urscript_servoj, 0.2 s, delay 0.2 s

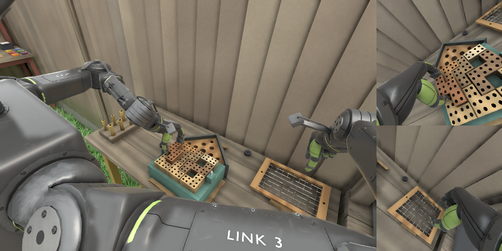R joints -48 114 37 87 105 -41 3, 541 -436 190, -1 -1 -100, 99 16 -1, 24, tips 15 20 124, 15 74 126, 6 44 74, -10 40 66, -22 39 59. L joints 84 17 -97 120 44 -92 105, 404 -24 109, 0 -5 -100, -100 0 0, 53, tips 15 -12 124, 24 -80 125, 7 -80 125, -10 -43 56, -22 -42 51. Torso joints 446. Base. Camera 35 -377 593, 63 48 -60, 61 -79 1
servoj([-0.8345, 1.9907, 0.6371, 1.5213, 1.8257, -0.7182, 0.0584]) # right
rq_move(191) # right
set_thumb([0.015, 0.020, 0.124]) # right
set_index([0.015, 0.074, 0.126]) # right
set_middle([0.006, 0.044, 0.074]) # right
set_ring([-0.010, 0.040, 0.066]) # right
set_little([-0.022, 0.039, 0.059]) # right
servoj([1.4648, 0.2898, -1.6858, 2.0865, 0.7747, -1.6109, 1.8335]) # left
rq_move(115) # left
set_thumb([0.015, -0.012, 0.124]) # left
set_index([0.024, -0.080, 0.125]) # left
set_middle([0.007, -0.080, 0.125]) # left
set_ring([-0.010, -0.043, 0.056]) # left
set_little([-0.022, -0.042, 0.051]) # left
set_torso([0.446])
set_base([0.000, 0.000, 0.0000])

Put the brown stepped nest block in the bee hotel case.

set_thumb([0.016, 0.019, 0.124]) # right
set_little([-0.021, 0.039, 0.059]) # right
servoj([1.4605, 0.2903, -1.6867, 2.0839, 0.7695, -1.6086, 1.8322]) # left
rq_move(153) # left
set_thumb([0.015, -0.021, 0.123]) # left
set_index([0.024, -0.075, 0.124]) # left
set_middle([0.007, -0.075, 0.124]) # left
set_little([-0.021, -0.042, 0.051]) # left
set_base([0.000, 0.000, 0.0002])
